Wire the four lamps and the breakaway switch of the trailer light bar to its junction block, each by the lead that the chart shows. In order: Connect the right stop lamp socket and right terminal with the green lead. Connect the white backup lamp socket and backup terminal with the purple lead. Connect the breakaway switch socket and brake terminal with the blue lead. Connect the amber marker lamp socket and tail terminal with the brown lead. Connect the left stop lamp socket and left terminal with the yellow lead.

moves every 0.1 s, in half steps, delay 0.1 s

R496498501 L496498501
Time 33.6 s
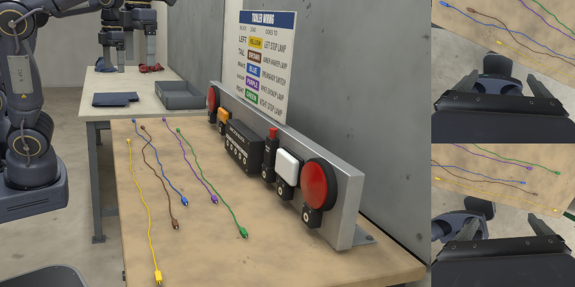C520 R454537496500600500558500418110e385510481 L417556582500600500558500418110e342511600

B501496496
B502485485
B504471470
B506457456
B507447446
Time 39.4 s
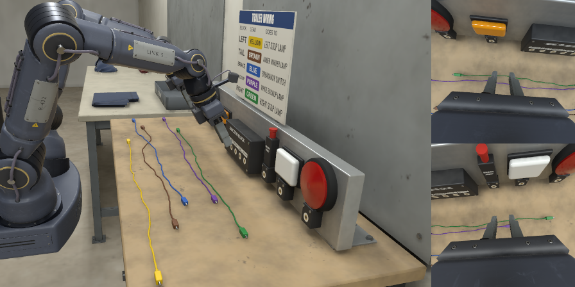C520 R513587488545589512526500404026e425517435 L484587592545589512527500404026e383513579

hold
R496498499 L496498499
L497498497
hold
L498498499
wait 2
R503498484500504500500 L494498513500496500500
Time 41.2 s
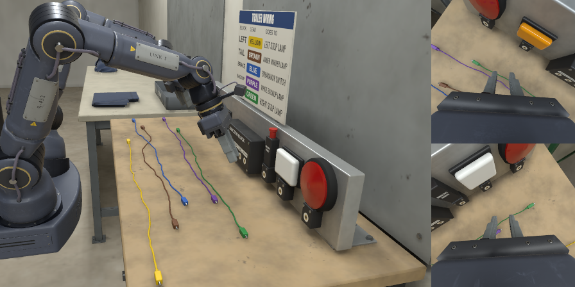C520 R517592468545589488473500404026e426517438 L478592611533589533572499430026e387513576

R507516460500538500500e521510508 L483518537502462501500
R505518462500538500500e523510507 L484518535500462500500
R505520462500540500500 L486520535500462500500
R507520462500540500500 L486520535500462500500
R505522462500538500500 L484522533500462500500
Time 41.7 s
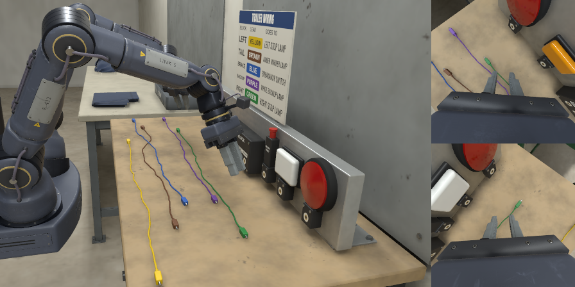C520 R520597458537589473442500419026e431519440 L475597620519589542591500458026e394515574

R504522464498538499500 L484522533500462500500
R504522466498538499500 L483524530500462500500
R503526468500540500500 L485526531500462500500
R501526467500538500500 L486526527500462500500
R501526469500538500500 L486526527500462500500
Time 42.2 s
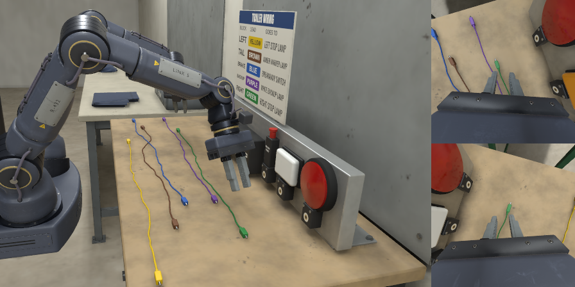C520 R521604449526589462417500444026e438523444 L471604628504589546600500492026e403520573

R502526473500536500500 L485526523500466500500
R501528475500530500500 L488528521500470500500
R502530480500524500500 L489530518500476500500
R501530484500516500500 L492530514500484500500
R500526492501508498500 L495524509
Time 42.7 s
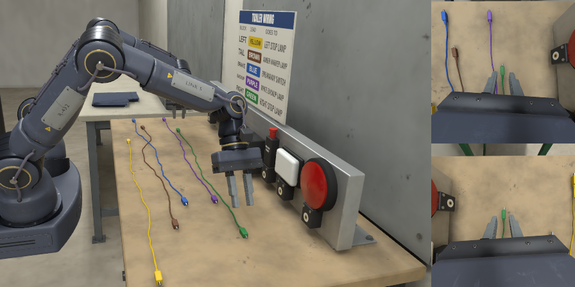C520 R522612443515589457406500466026e444527446 L469612634492589545599500517026e411525573

R497516495 L497514503500498500500
hold
L498500499
hold
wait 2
R501506496500502500500 L497506503500496500500
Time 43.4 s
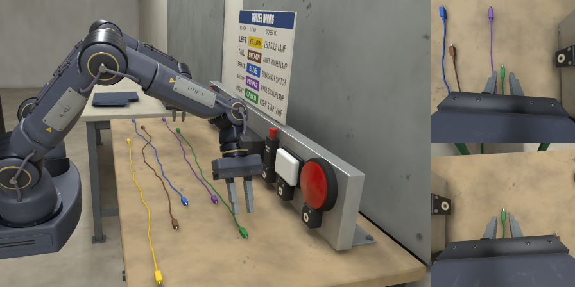C520 R522614443516589457406500467026e445528446 L469614634492589545598500518026e412526574

R502516492500506500500 L496516507500494500500
R503528490500510500500 L495526509500490500500
R500534492500510500500 L496532507501488498500
R499534496500506500500 L496532505501490498500
R498528499500504500500 L498528501500494500500
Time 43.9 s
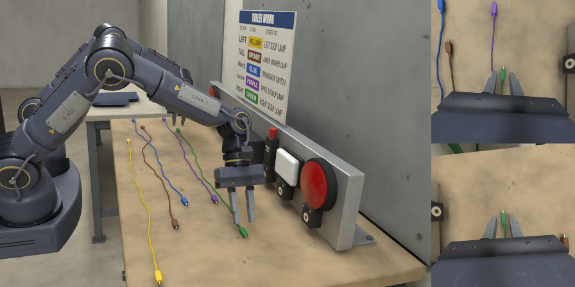C520 R522621441512589456404500473026e449531447 L468621636488589544597500526026e417530574

R498520499 L498520501
R498514499 L498516499
L498508499
hold
R498498499
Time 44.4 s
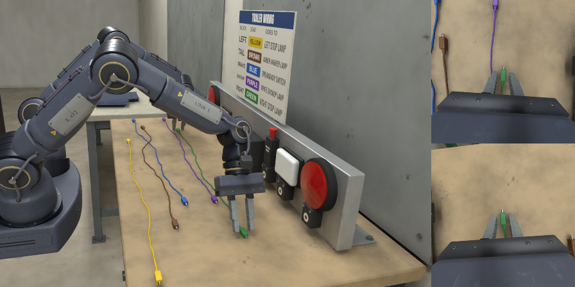C520 R522624441512589455403500474026e450533448 L468625636488589544596500527026e418532575

R498498499500500500474 L498498499500500500474
hold
hold
hold
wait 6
R500486500500498500500 L502484494
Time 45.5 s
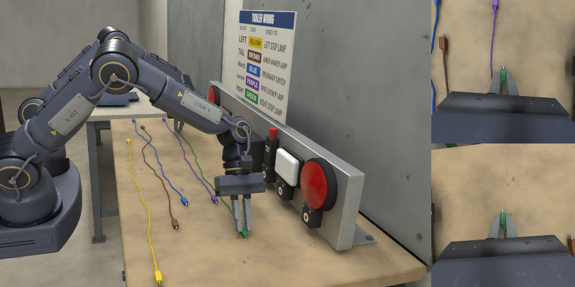C520 R522624441512589455403500474012e450533448 L468625636487589544596500527012e418532575

R500474500500494500500 L504470485
R502470501500486500500 L513454464501506498500
R502474501500478500500e484488483 L520450445501514498500
R506474502500470500500e483488478 L523454434500526500500
R506476500501466498500 L523466436499534502500
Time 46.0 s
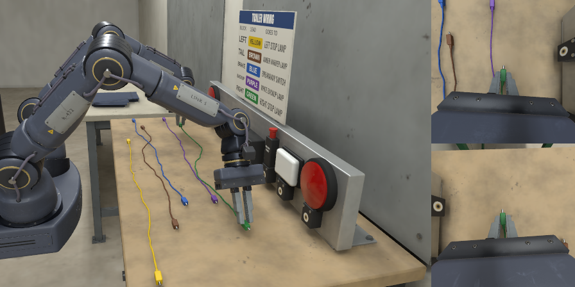C520 R524618441518589458408500460012e446530445 L472615626492589545598500517012e414526570

R508476500501464498500 L527474437500538500500
R509476498500464500500 L527480437500538500500
R511478499500466500500 L525484436500538500500
R511478497500466500500 L525486436500538500500
R512480495500464500500 L525488434500538500500
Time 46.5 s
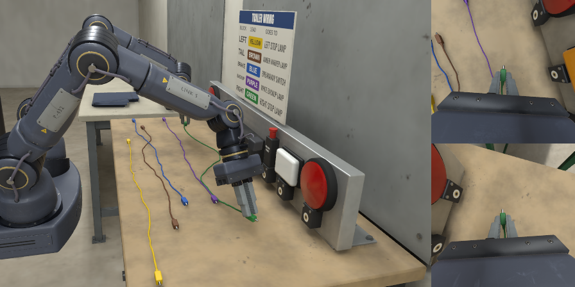C520 R526613441531589465425500433012e441526440 L479610609508589545599500483012e407521565

R514482496500464500500 L525490434500538500500
R518484497501464498500 L527492435500540500500
R520486497501464498500 L527492435498540499500
R520488495500466500500 L527494435498538499500
R520490495500464500500 L526496433500538500500
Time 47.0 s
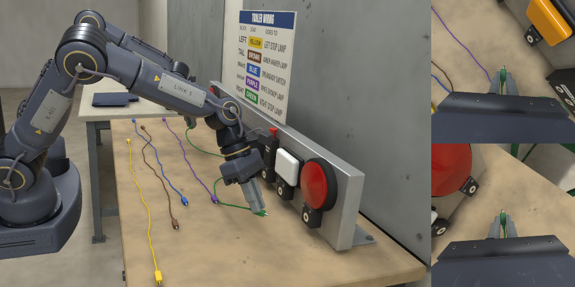C520 R531609439540589477451500413012e438526434 L486608592523589540587500450012e404518563

R520494495500464500500 L527496435501538498500
R520498497500466500500 L527496435499538498500
R521500500501466498500 L527498435498538499500
R520502502501464498500 L527502435500538500500
R520502502500464500500 L530502434500538500500
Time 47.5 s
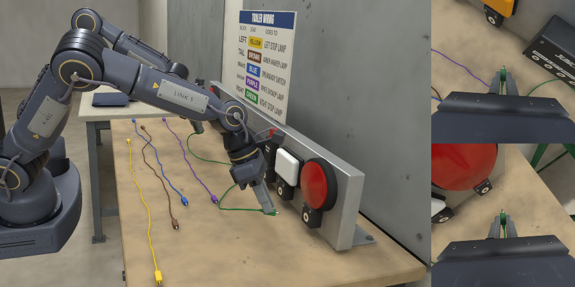C520 R537609439546588491480500402012e439528428 L494608575535589530565500424012e404518562

R522504502500464500500 L530504434500540500500
R520506504500464500500 L531504436500538500500
R518506503500466500500 L533506437498536499500
R517506505500466500500 L538510434498536499500
R517508505501468498500 L544514434501532498500
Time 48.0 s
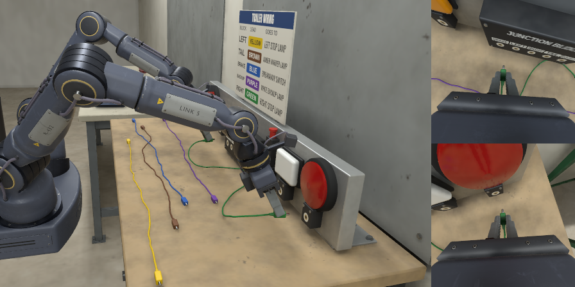C520 R543611439546589506512500401012e443535421 L503609558543589516535500406012e409521561

R519510506501474498500 L548518443501520498500
R523512507500480500500 L548520458
R521510508 L537518480498502499500
R517510507 L527516493
R508504507
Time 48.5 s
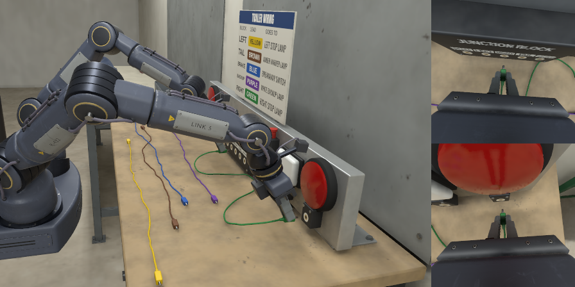C520 R549615441544589513526500404012e448542420 L514615548544589512526500404012e419528558

L501500502
hold
hold
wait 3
R497496503
hold
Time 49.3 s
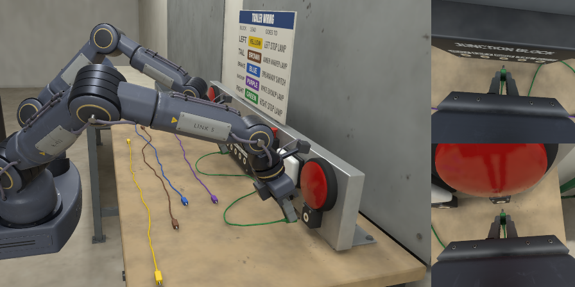C520 R549615441545589512526500403012e448542420 L514615548545589512527499404012e419529558

L497498503
hold
hold
hold
R503498503 L503500503
R510500507 L510500507
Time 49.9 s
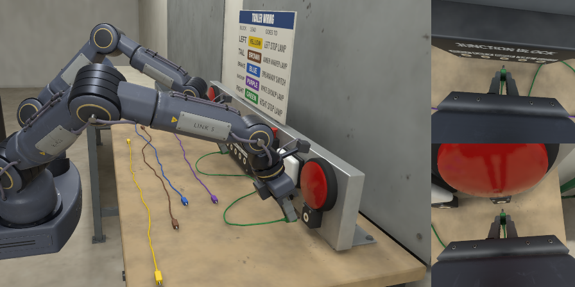C520 R550614441545589512526500403012e449542420 L515615548545589512527499404012e419529558

R514500508 L512500508
R513498506 L513498506
R512496503 L511498505
R511496505 L513498506
R513498506 L513498506
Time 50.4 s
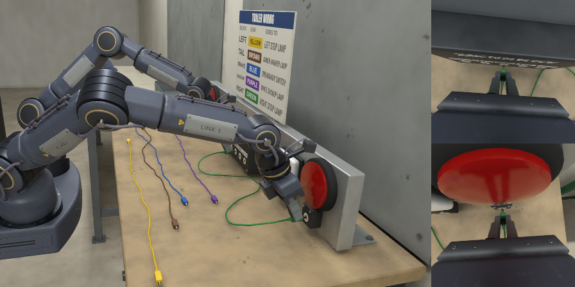C520 R553615442544589512526500403012e452545422 L518615550544589511526499404012e422531559

R515498506e515520504 L516498509
R521498508 L520498510
R522498509 L522498509
R521498508 L522498509
R513498506
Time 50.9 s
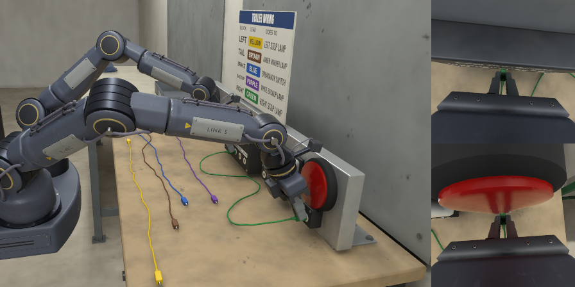C520 R555615443543590512526500403012e455549423 L521615550543590512527500404012e424534559

hold
hold
R501496502 L503498503
R494494500 L494498500
R492494500 L492498500501500496500
L491496502
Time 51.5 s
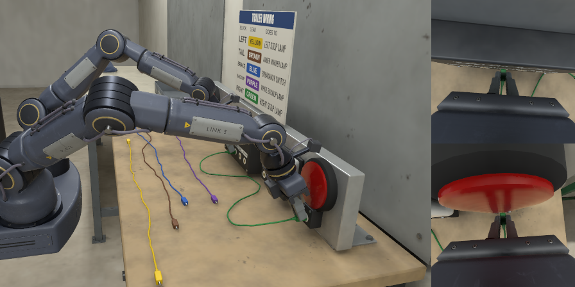C520 R555615443544589512526500403012e453547422 L521615550545589512526499404012e423533558

hold
hold
hold
R494494500
hold
hold
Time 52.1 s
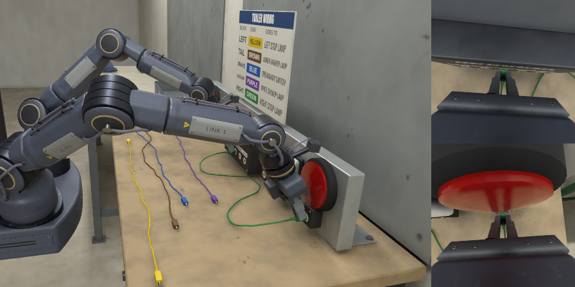C520 R555615443545589512526500403012e453546422 L521615550545588512526499404012e423532558

R496494501 L496496501
R498494501500498500514 L498496501500500500514
hold
hold
hold
R496498501 L496498501
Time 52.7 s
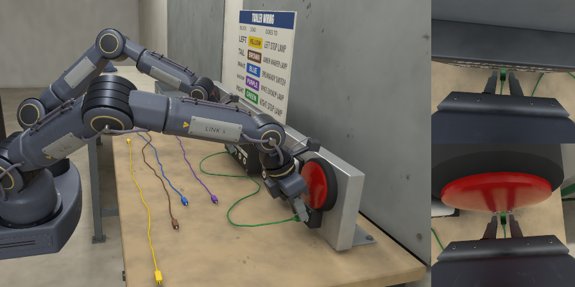C520 R555614443545589513527500404026e453547422 L520615550545588512526499403026e423532558

R487490500 L485488502
R475476499498502499500 L471474508
R462464503498508499500 L453462526500498500500
R452458509500514500500 L440460547500494500500
R451464517500522500500 L435466573500486500500
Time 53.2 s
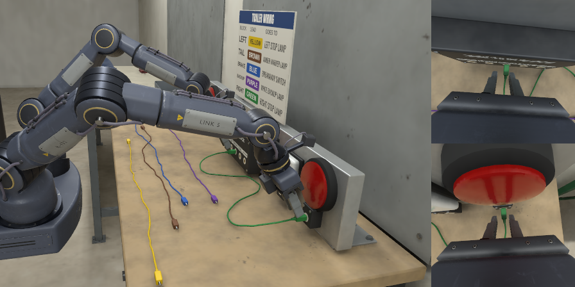C520 R550610443545589511523500403026e447539422 L514609553545588512527500404026e415525562

R455474518500530500500 L433472589499476502500
R462482522500534500500 L438480592499466502500
R462484524500536500500 L442486591500462500500
R463486527500536500500 L446490593500460500500e470486518
R463488527500534500500 L445492595502460501500
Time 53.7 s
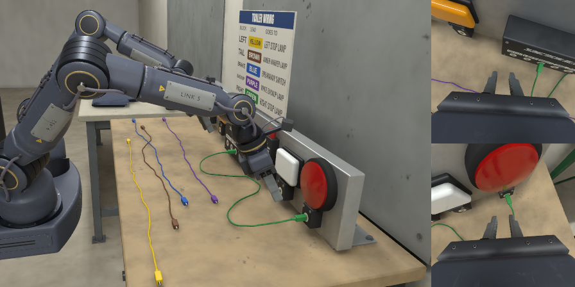C520 R540604449547588498495500400026e440528430 L498604576540589523551499414026e403518567

R462492529500534500500 L447496597501460502500
R464494529500534500500 L447496595500462500500
R464496531500536500500 L447498597500460500500
R464498531500536500500 L449498596500460500500
R464500531499536502500 L449502596500460500500
